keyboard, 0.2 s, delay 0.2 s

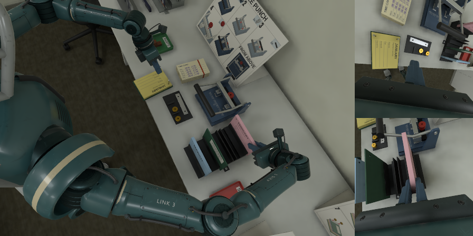R 328 807 224, -25 81 53, 90 0 43, 11. L -33 759 510, 35 91 -23, 40 -37 -84, 0. Base. Camera 1745, 5 93 38, 100 -5 0

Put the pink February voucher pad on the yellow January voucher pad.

R> r11 x10
